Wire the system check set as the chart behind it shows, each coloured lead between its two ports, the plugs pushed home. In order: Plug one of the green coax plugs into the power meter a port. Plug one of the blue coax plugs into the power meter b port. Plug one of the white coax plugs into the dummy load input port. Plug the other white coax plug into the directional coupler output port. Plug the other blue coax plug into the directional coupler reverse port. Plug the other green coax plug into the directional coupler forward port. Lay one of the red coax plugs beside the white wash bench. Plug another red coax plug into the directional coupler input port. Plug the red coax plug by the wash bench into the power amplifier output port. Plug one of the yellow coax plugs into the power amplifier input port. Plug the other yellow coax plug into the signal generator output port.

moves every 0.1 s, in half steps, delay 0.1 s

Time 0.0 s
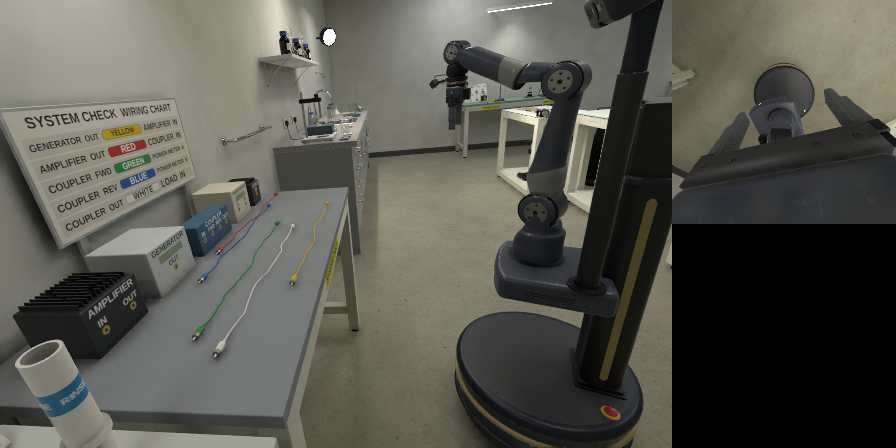C522 R599544552500600500547500588110e653512492

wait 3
Re503490496
R500502500e505482495
Re505478495
Re505478495
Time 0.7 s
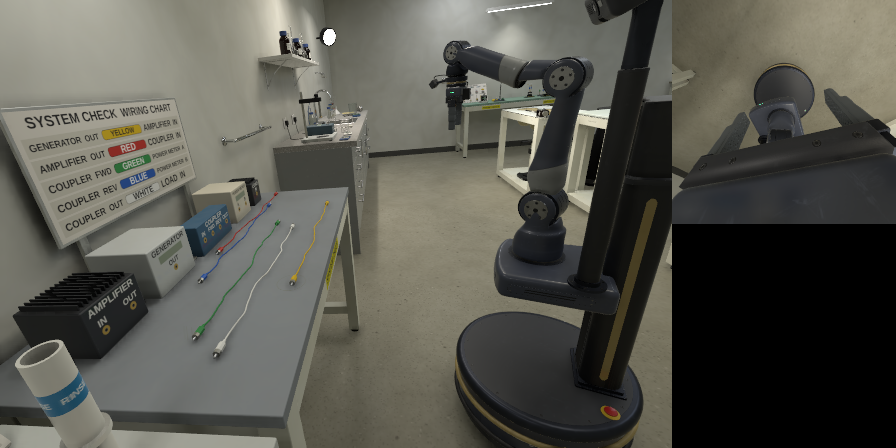C522 R599545552500600500547500588110e654510491

Re505474495
Re505468495
R500500502e505464495
Re505462495
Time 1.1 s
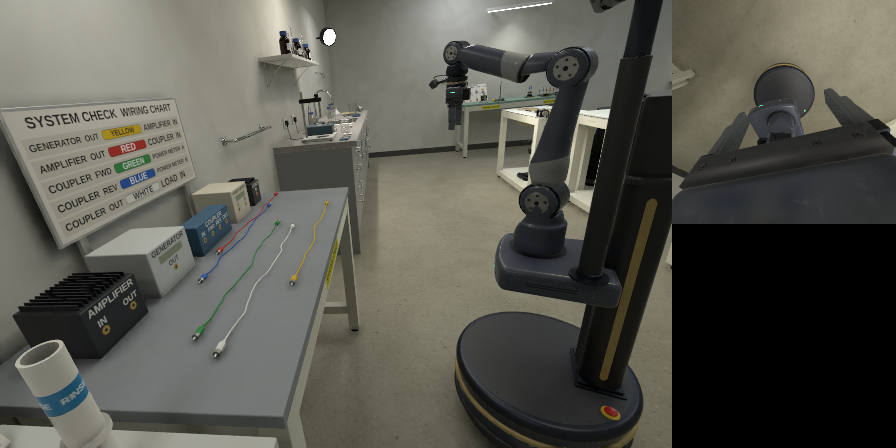C522 R599545552500600500547500588110e655503490

Re505460495
Re505460495
Re503460496
Re503458496
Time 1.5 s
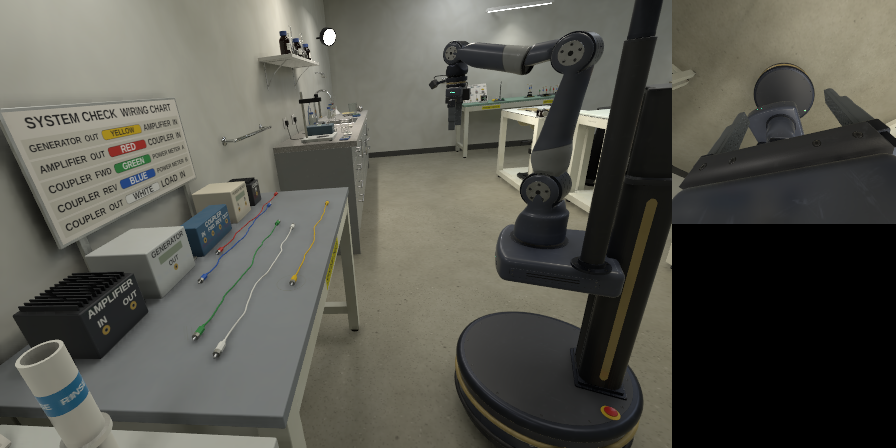C522 R599545552500600500547500588110e656496489

Re502458498
Re500458498
R500500502e500458500
Re500460500
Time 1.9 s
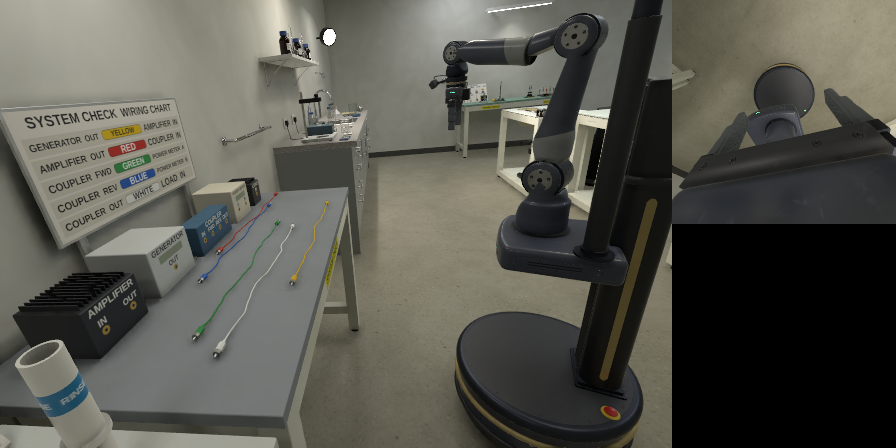C522 R599545551500600500547500588110e656487489

Re500460500
R500498500e500460502
Re498458502
Re497458504
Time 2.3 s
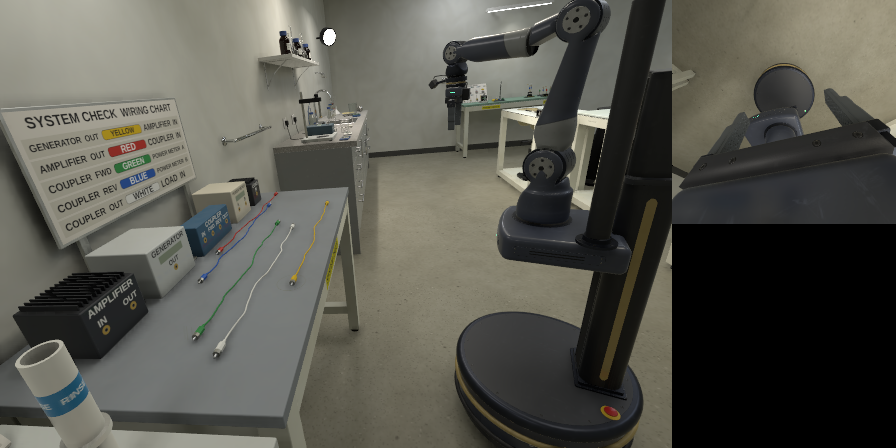C522 R599545552500600500547500588110e656478489

Re497464504
Re497472504
R500498502e497478504
Re498484502
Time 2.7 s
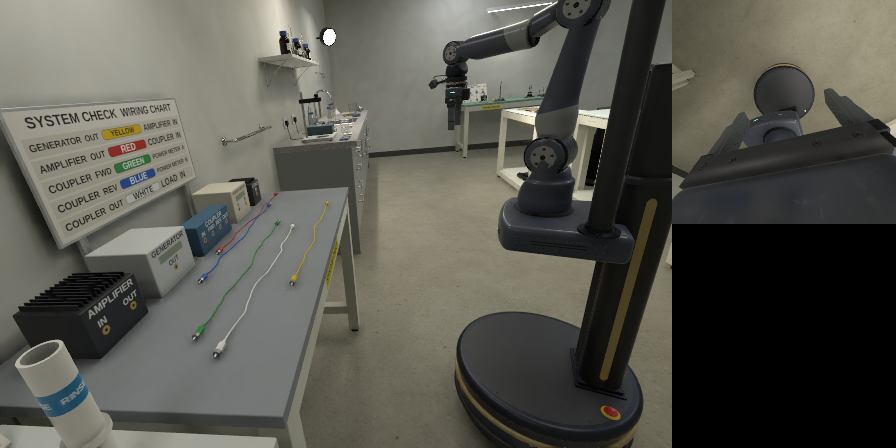C522 R599545552500600500547500588110e655469490

hold
R502498500e500492500
hold
hold
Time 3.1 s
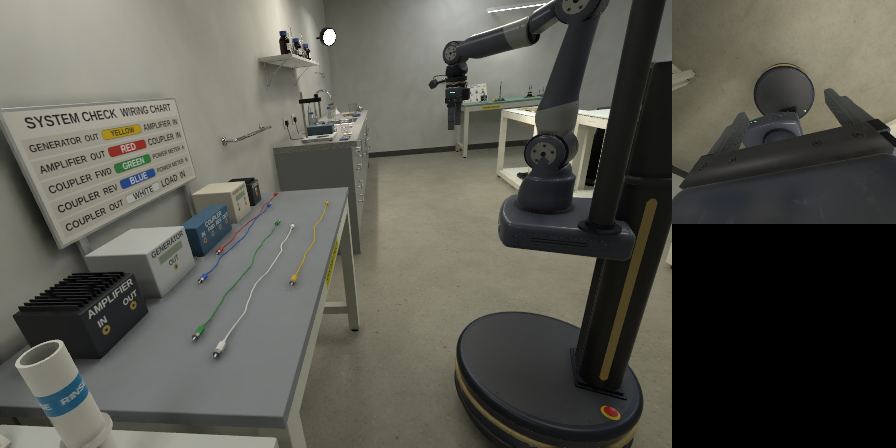C522 R600544552500600500547500588110e655467490

hold
R500498500
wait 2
B504501502
B510504505
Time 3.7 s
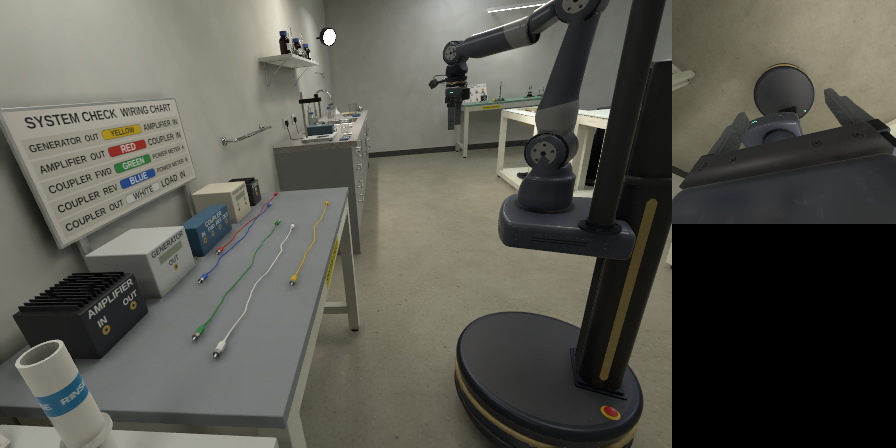C522 R599544552500600500547500588110e655467490

B519508509
B527511513
B534514517
B540517520
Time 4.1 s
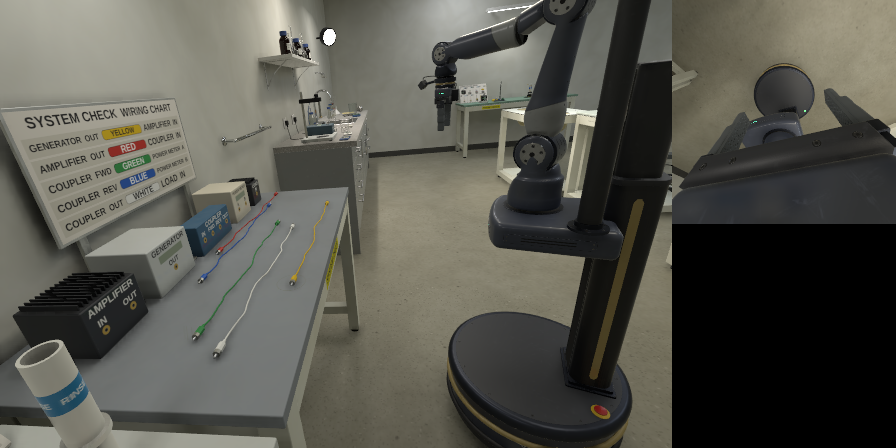C522 R588544550500600500545500589110e647467491

B546519523
B552522526
B556524528
B560525529
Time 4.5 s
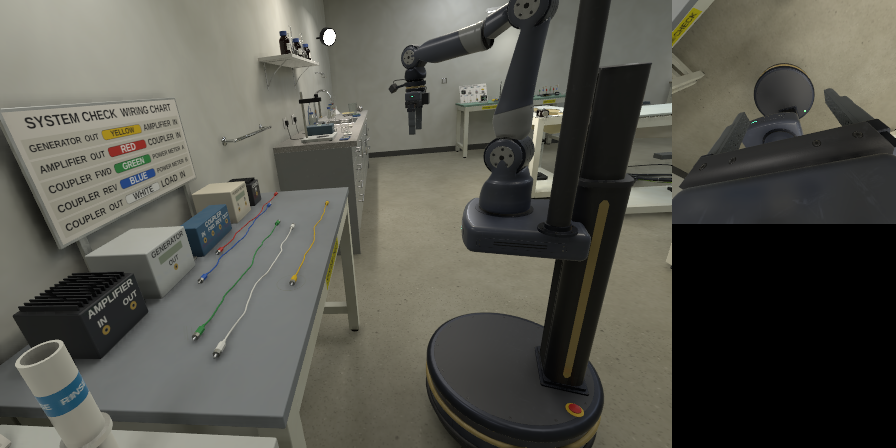C522 R557544546500600500537500593110e618467491

B563527531
B563527531
B565528533
B565528533
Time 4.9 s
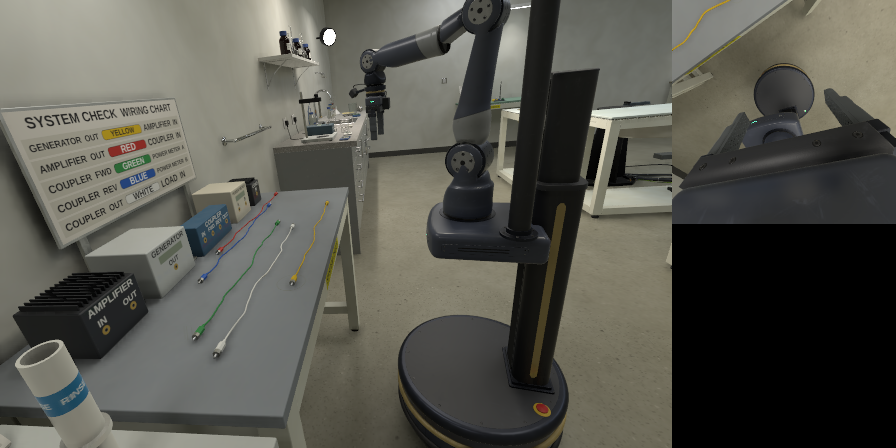C522 R526544539500600500529500596110e596467490

B562527531
B560525529
B557524528
B551522526
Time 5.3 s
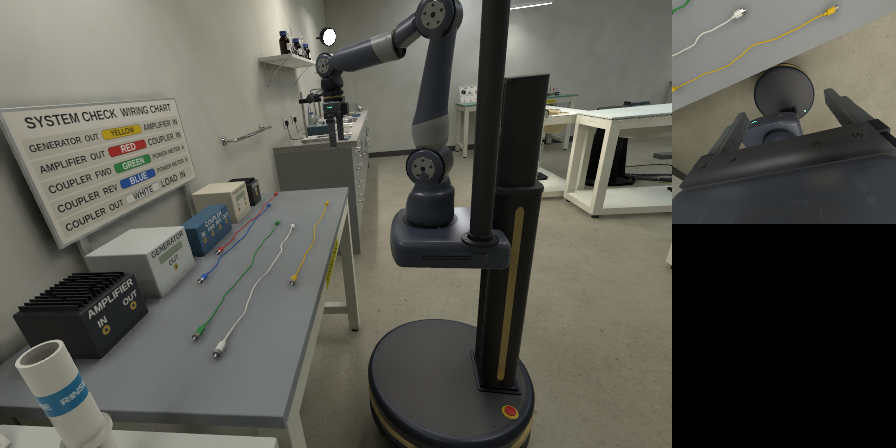C522 R489544526500600500519500598110e560467484

B547520524
B541517520
B535514517
B527511513
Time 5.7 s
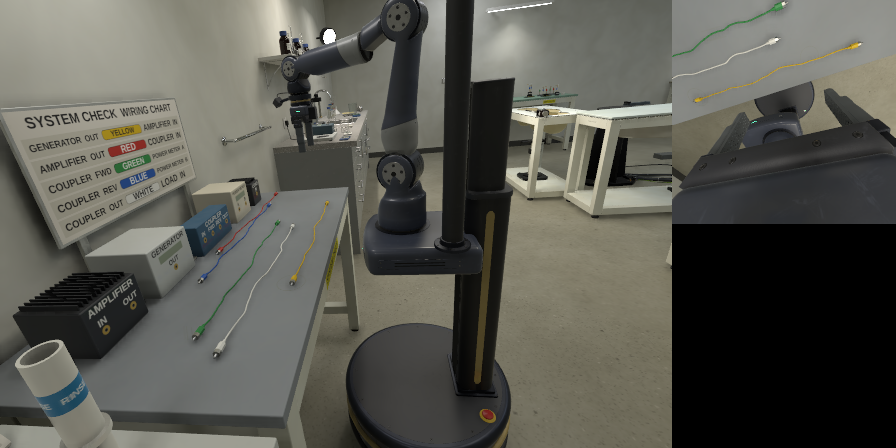C522 R467544516500600500513500599110e541467479

B519508509
B510504505
hold
hold
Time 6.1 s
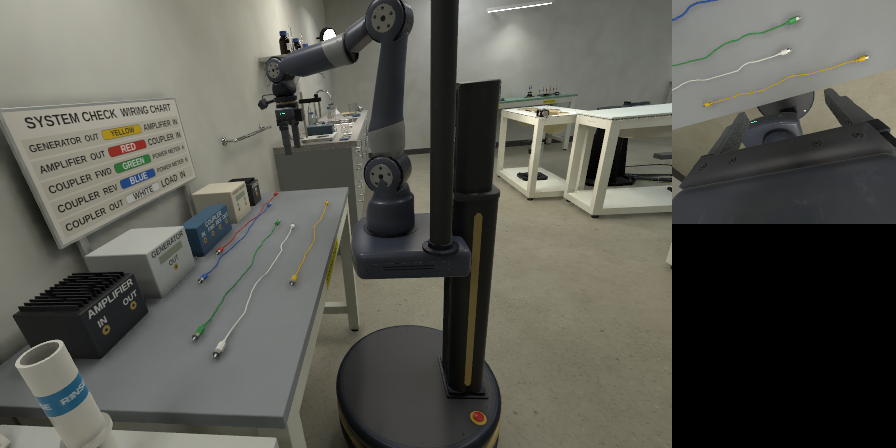C522 R461544513500600500511500599110e535467477

hold
hold
R493510503500508502491
R487522508501520506473
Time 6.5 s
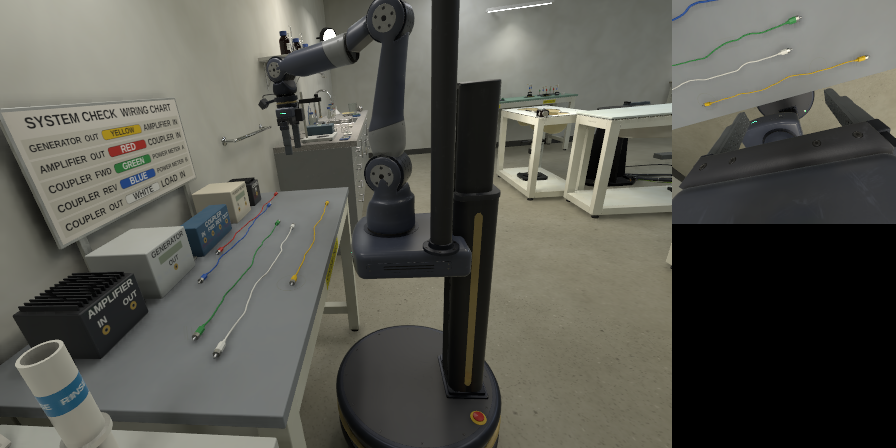C522 R461544514500600500512500599110e535467477

R476536512502532511500
R469546515504540513461
R462558520506550513500
R460562522508554515462
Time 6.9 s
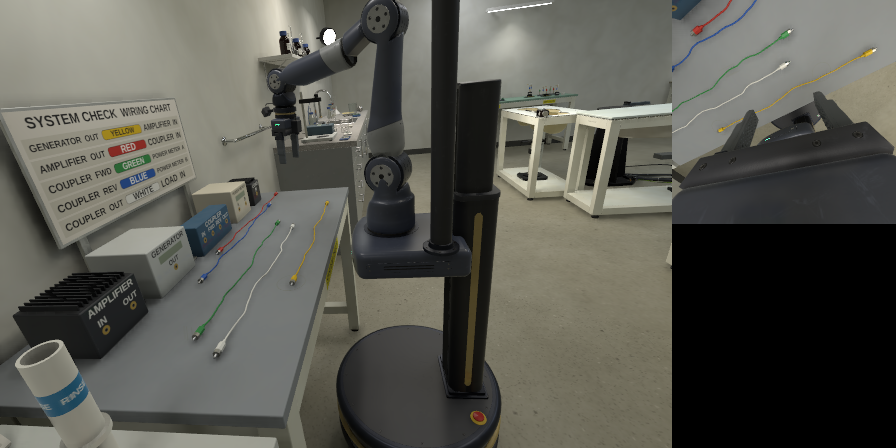C522 R454555517491600504542500591073e530467480

R460564524510556516500
R460566524512558514468
R459566526514558514500
R459564526516558513482
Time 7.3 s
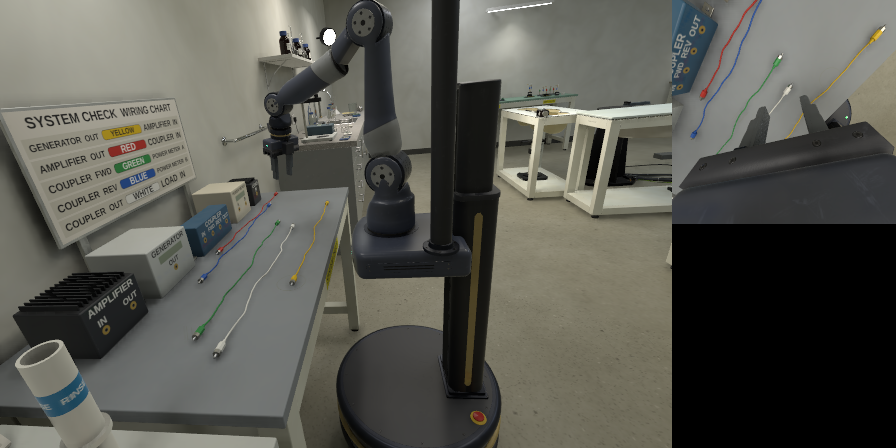C522 R445570522486597517576500565037e520468484

R462562524516556511500
R463564524517558509500
R465562527517556507500
R465562525517554507500
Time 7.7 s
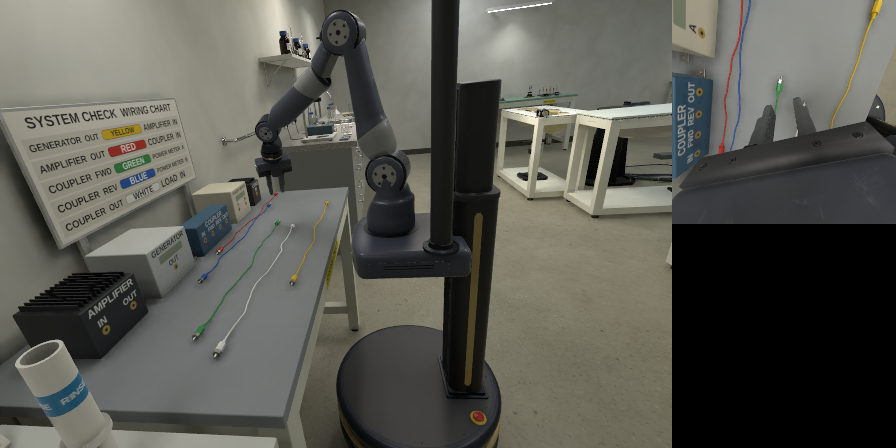C522 R437583527491594534596499527028e503472488

R471560526515548505500
R479556527514538502500
R490544525508522501500
R497532520
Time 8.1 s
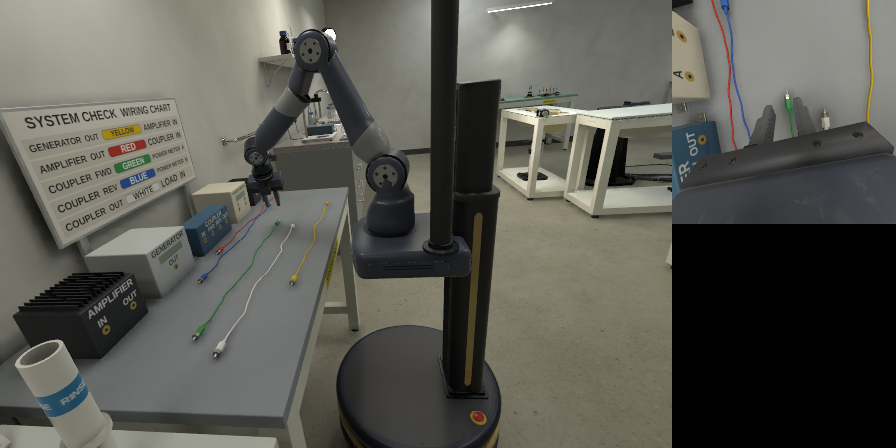C522 R432596532501590543600499499028e486479492

R500516512502502502500
hold
R502498500500500500500
hold
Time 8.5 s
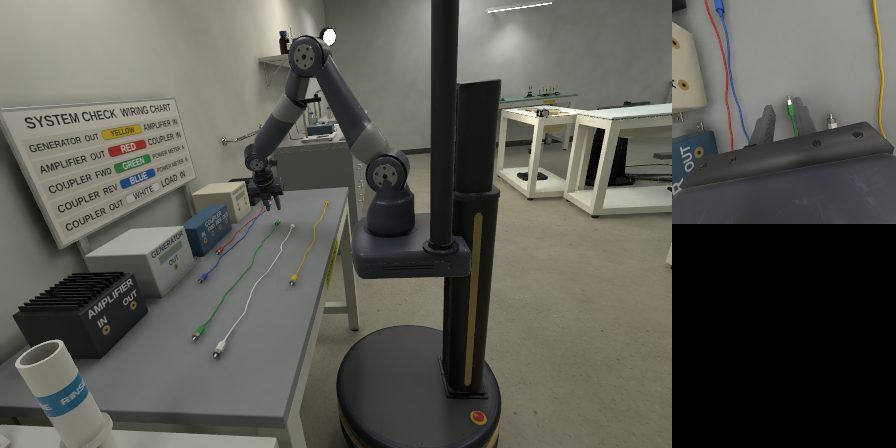C522 R432598534501590544600500499028e485481493

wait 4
R502498500
hold
hold
hold
R504512501500504500500
R504528499500510500500
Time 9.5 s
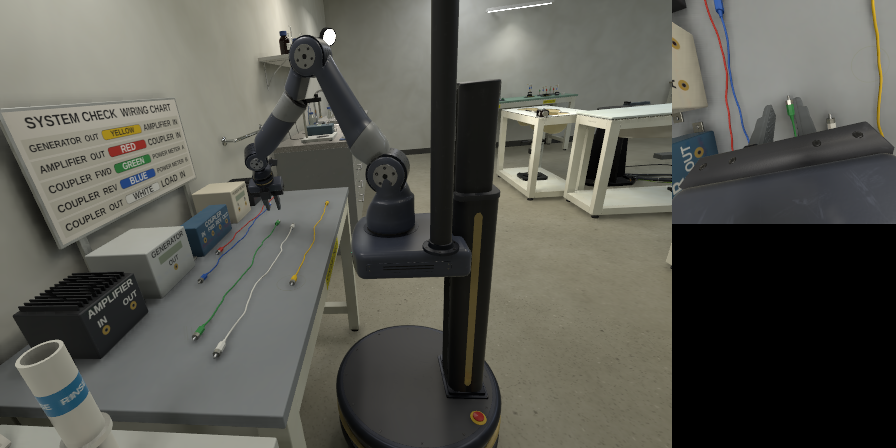C522 R432598534501590544600500498028e485480493

R505542497500514500500
R505546495500514500500
R505540497500508500500
R504528499500504500500
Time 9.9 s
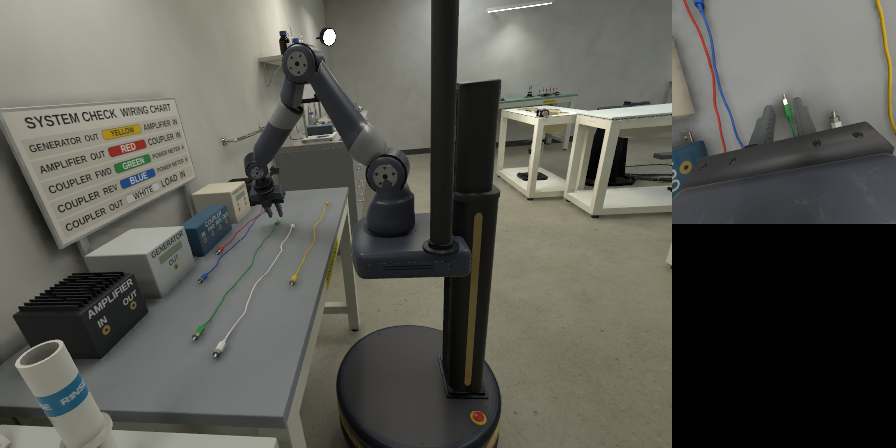C522 R433606533505590544599500489028e479485494

R502514500
hold
hold
hold
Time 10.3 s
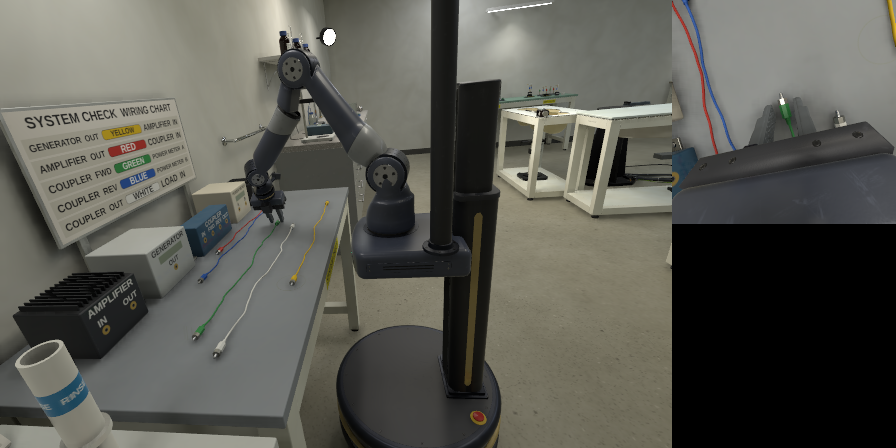C522 R434610533506590543599499488028e476487495

R502500498500500502500
R500504498
R500508498
R498510498
R500508498
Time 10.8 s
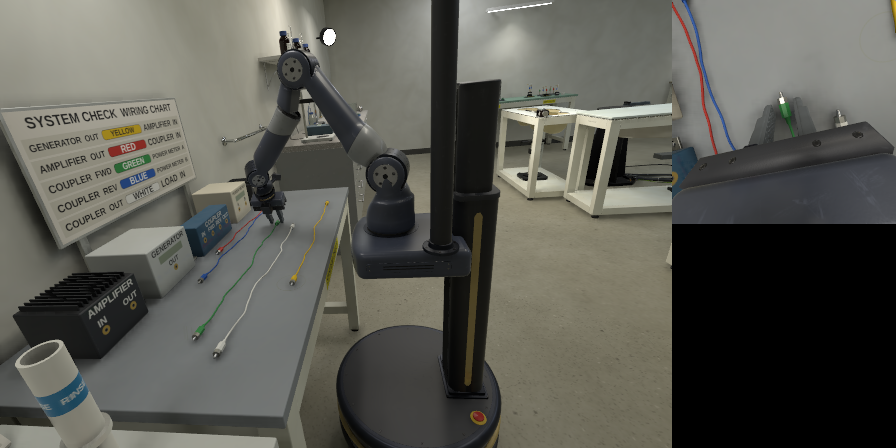C522 R433611533505590543599500488028e475487495

R500508498
R502508498
R502500500
hold
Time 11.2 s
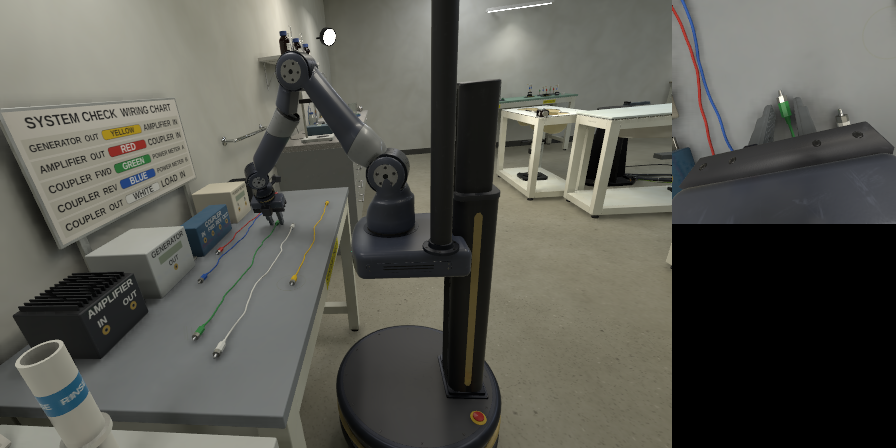C522 R433612533505590544599500488028e474488495

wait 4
R500500500500500500472
hold
hold
hold
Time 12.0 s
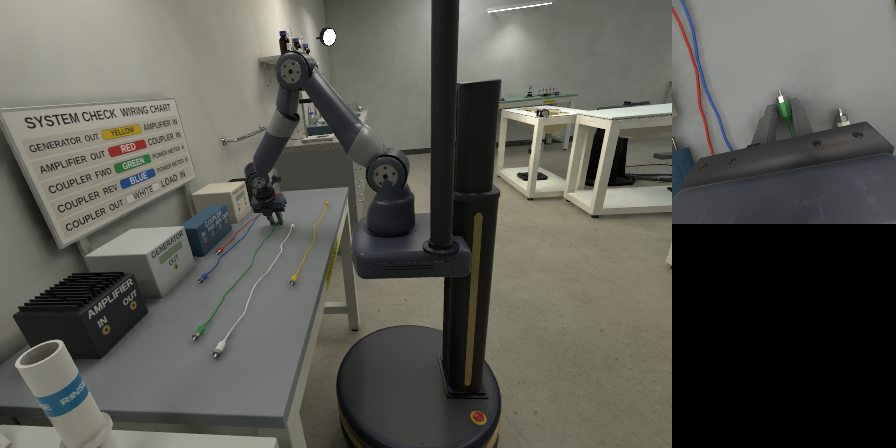C522 R433612532506590543599500488014e474488495

hold
hold
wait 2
R502482500
R500462500500498500500
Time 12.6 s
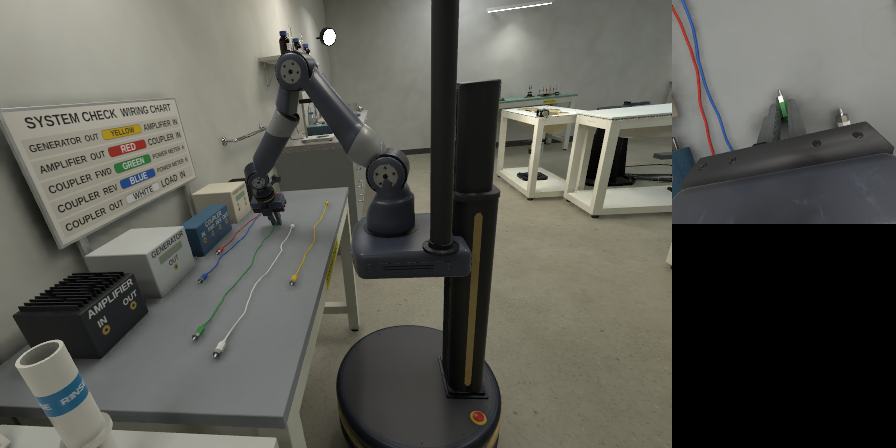C522 R433612532506590543599500488013e474488495

R495446505500488500500
R488442512500474500500
R481456519500458500500
R474474524500448500500
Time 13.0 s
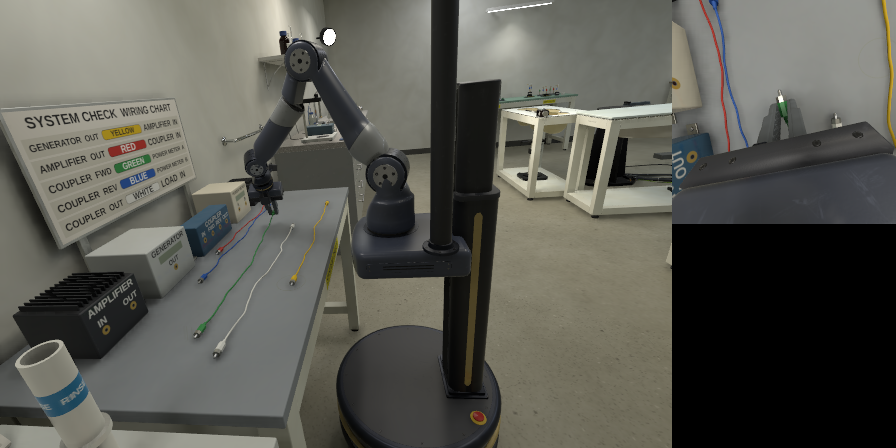C522 R431601534499590544600500502013e481483493

R471484526500444500500
R472486524500444500500
R472488524500442500500
R470490523500442500500
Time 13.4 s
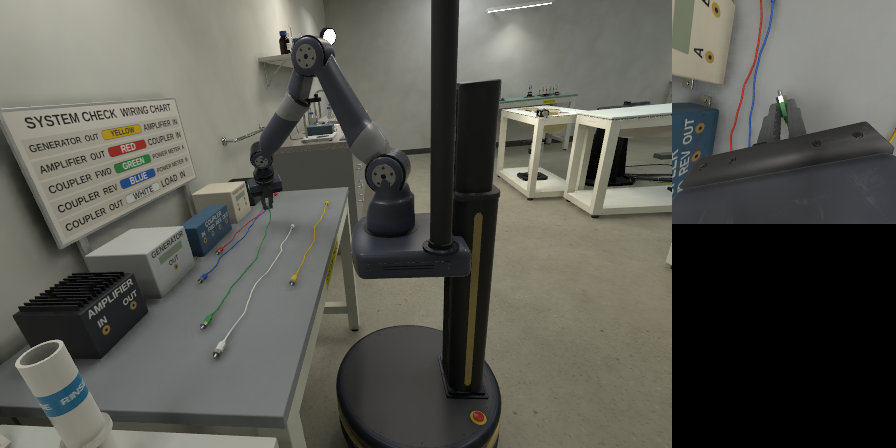C522 R424597540479590538588500547013e487480497

R470494519500444500500
R473498518500442500500
R475500518500444500500
R475502518500446500500
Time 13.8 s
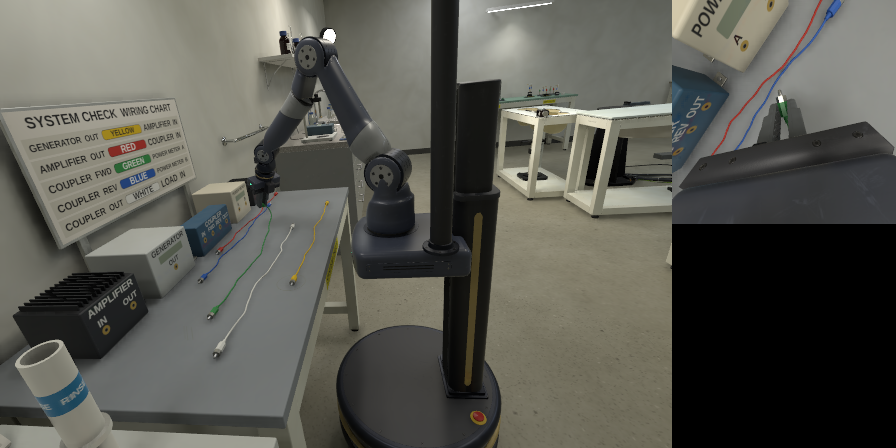C522 R417596544465590527562500579013e488481502

R475504518500444500500
R475506516500444500500
R473506516500448502500
R471508515500454502500
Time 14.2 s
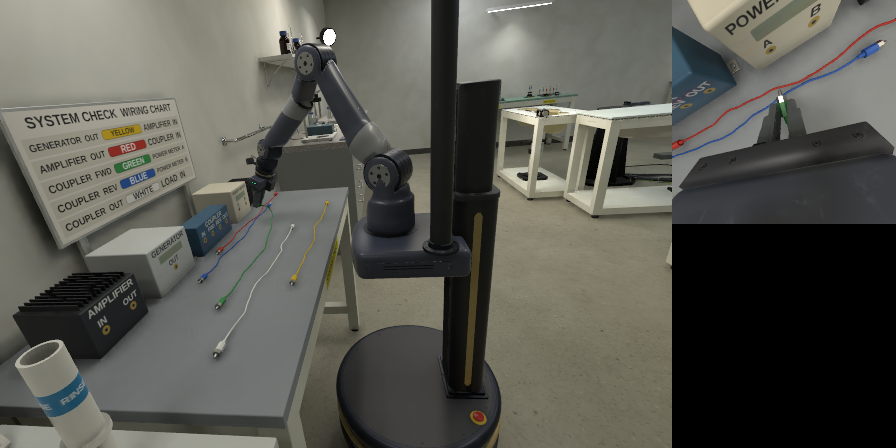C522 R412598548458590512527500596013e486484509

R469512515500468500500
R465516512500482500500
R468516511
R474514508
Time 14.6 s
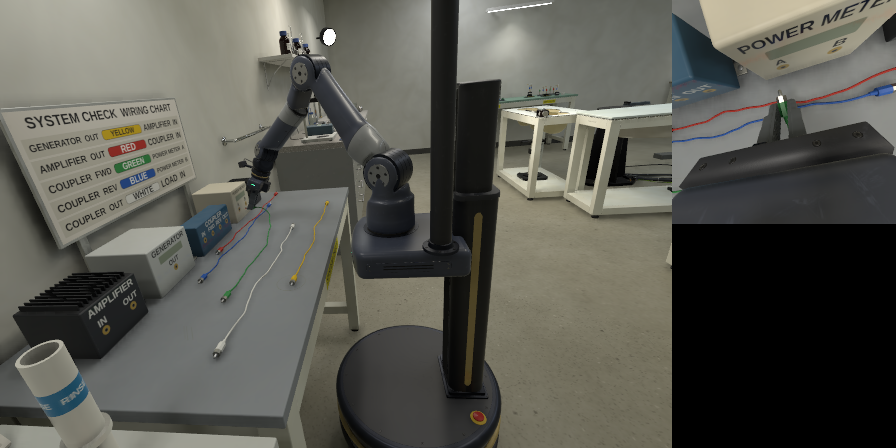C522 R405601551456590504511501599013e482489513

R485508504
hold
hold
hold
hold
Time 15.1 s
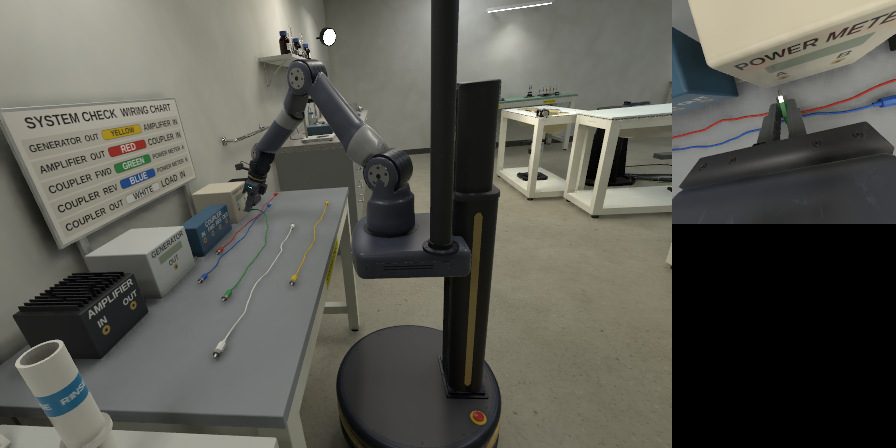C522 R402603552456590505511500599013e479491514

R500498502
R497498506
R497500508
R496500510
R496498510
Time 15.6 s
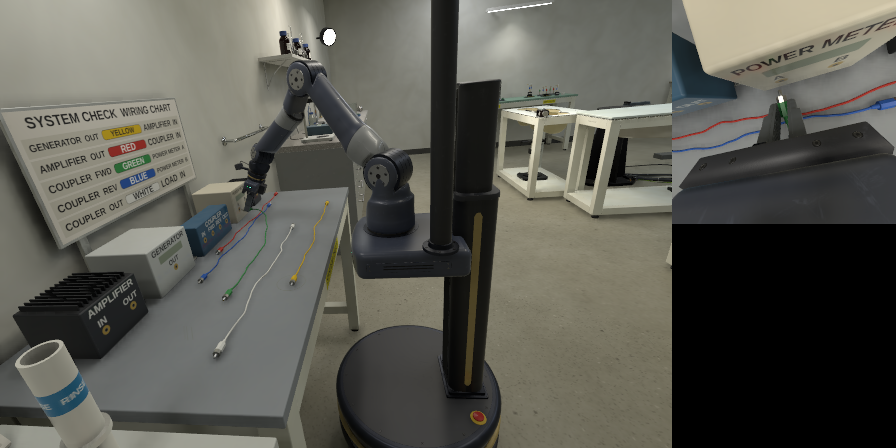C522 R401603553456590505511500599013e478492515

R495498507
R493498505
R491498505
R489498502
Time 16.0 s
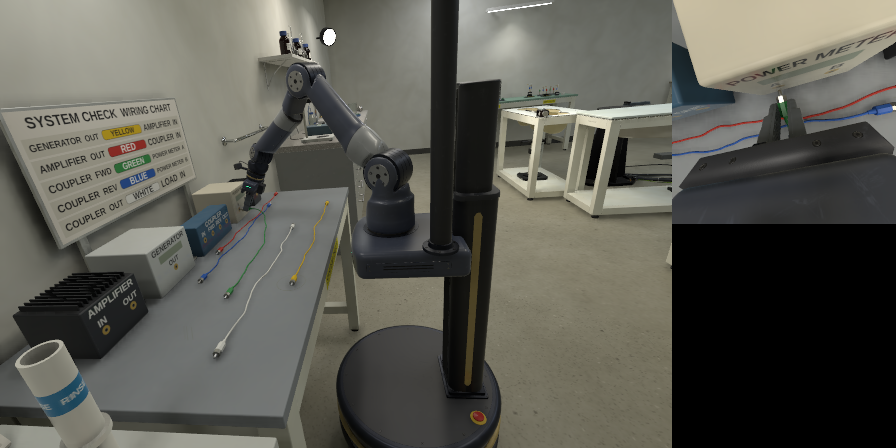C522 R399603555456590505511500599013e477494516

R490498500
R489500502502500500500
R488500502
R483500503
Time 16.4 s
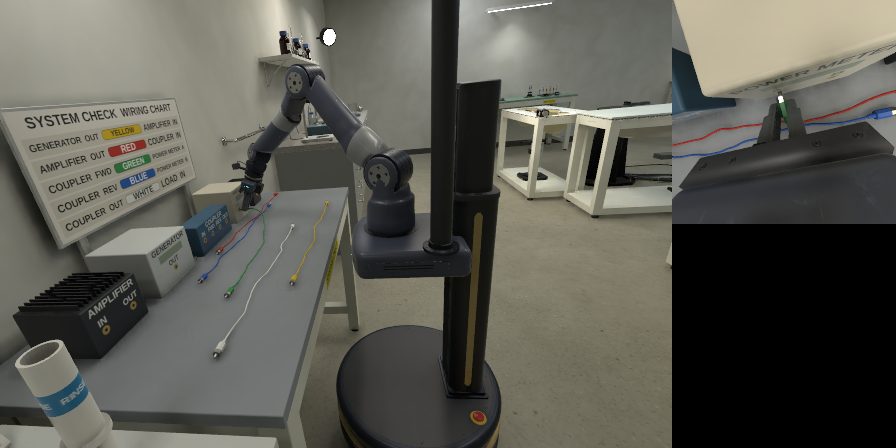C522 R398602555457590505511500599013e477494516

R481500503
R479500503
R479500503
R479500505
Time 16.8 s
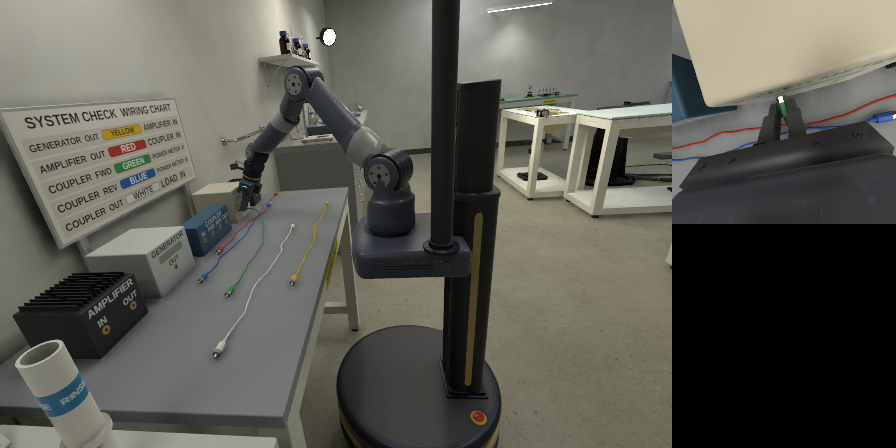C522 R397602555457590504511500599013e476495516

R500500500500500500500
R500500500501500504500
hold
hold
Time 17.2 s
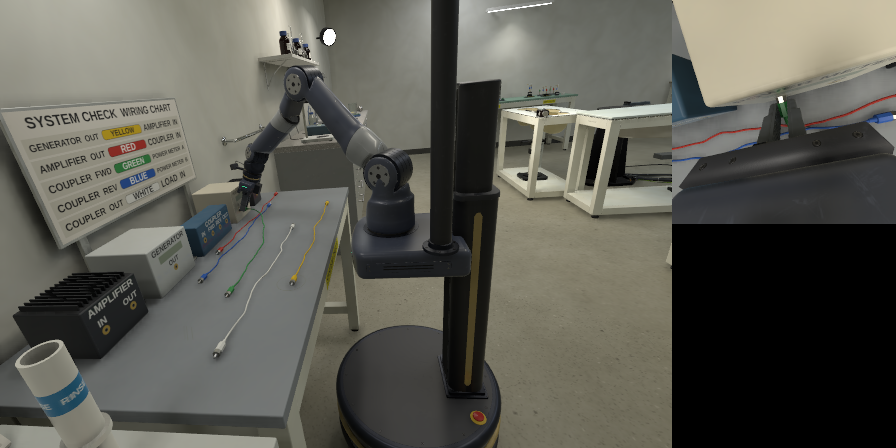C522 R397603555457590505511500599013e476495516

R498498500500500500500
hold
hold
R502498500502500502500
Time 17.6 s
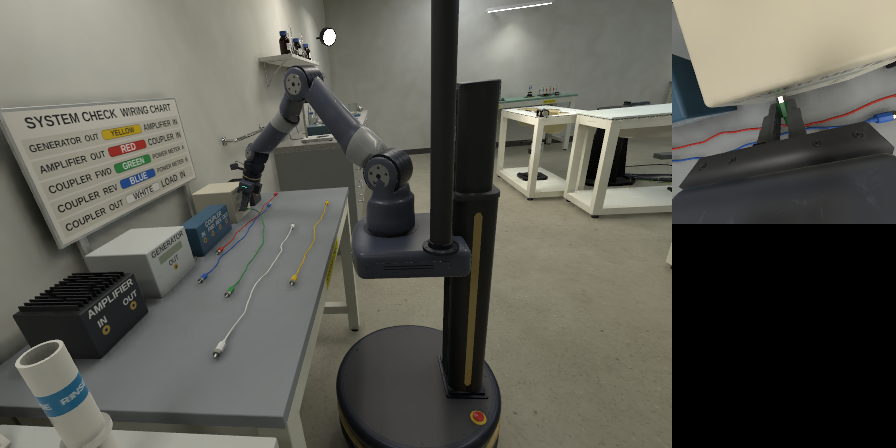C522 R397603555457590505511500599013e476495516

R506498499
hold
hold
R502498500500500500500
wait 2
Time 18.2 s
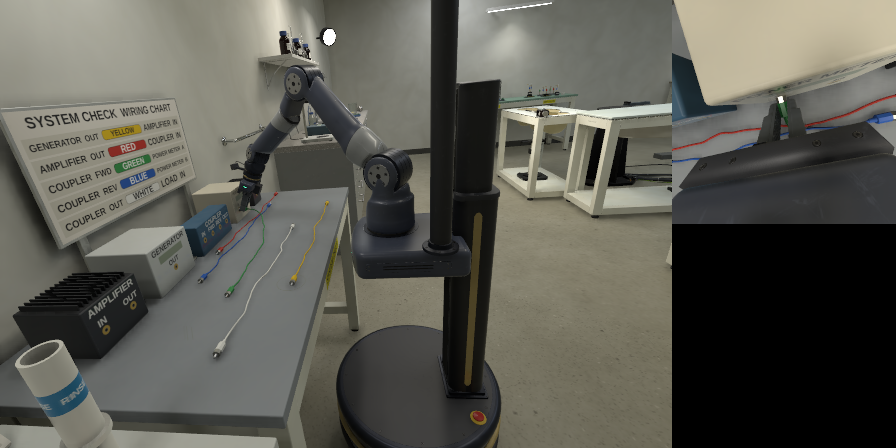C522 R397603555456590505511500599013e476495516

hold
R502498500500500500515
hold
hold
R502498498
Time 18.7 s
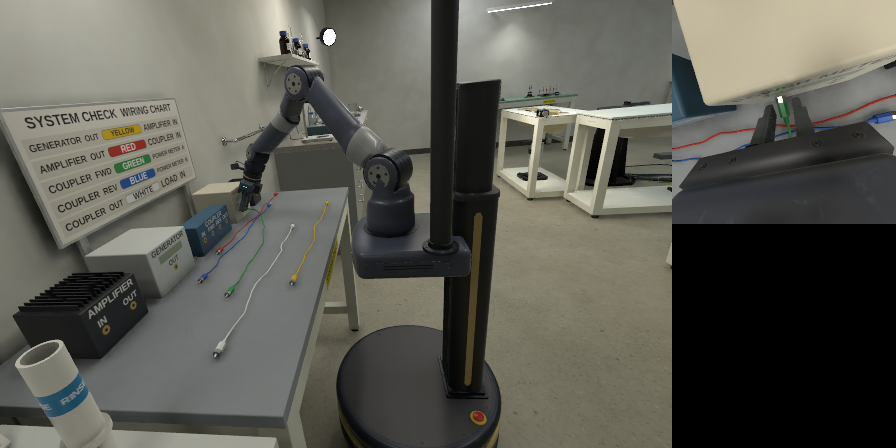C522 R397603555456590505511500599028e476495516

hold
R512488498
R527476498500502500500
R540464505500510500500
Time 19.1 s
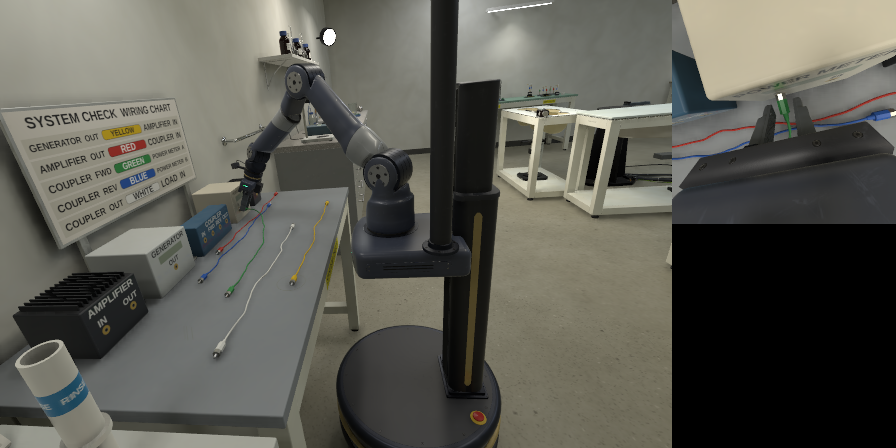C522 R398601555456590505511500599028e477494516

R546460514500522500500
R542466525500538500500
R534478536500550500500
R528488539500554500500
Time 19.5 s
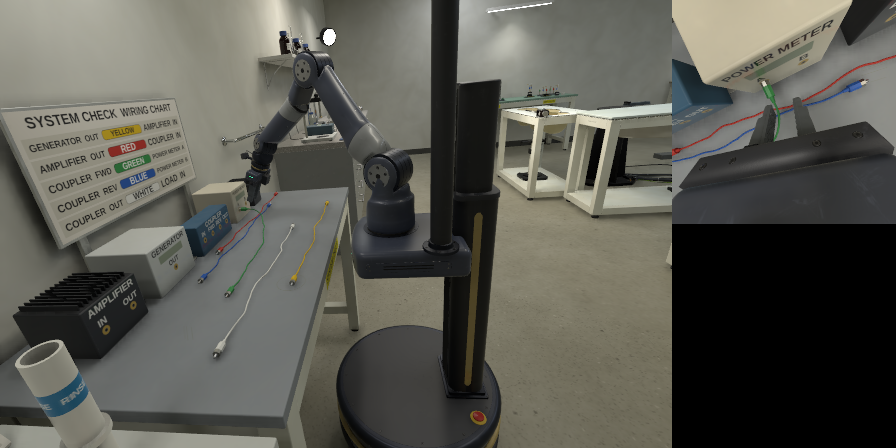C522 R407594559458590514532500595028e484487513

R528490541500556500500
R525492543500558498500
R521494542500556498500
R517496541502558500500
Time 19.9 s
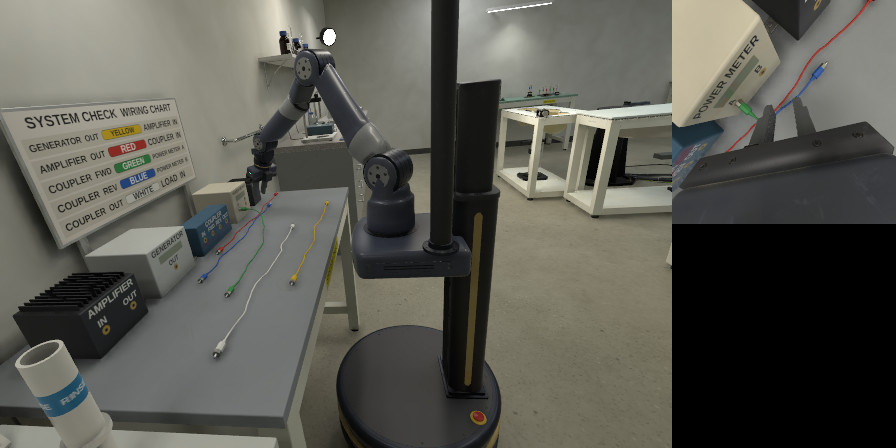C522 R413592569469590531571500570028e485486512

R513498541502558500500
R508502540500556500500
R505504541500556502500
R503506541502556502500
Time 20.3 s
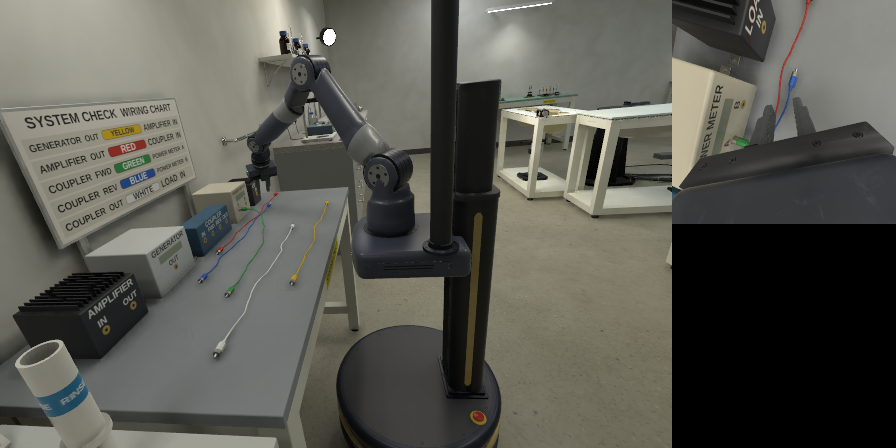C522 R414592577483590540592500540028e482489513

R502508539502554500500
R502514537500548500500
R502520537500538500500
R503524531500522500500
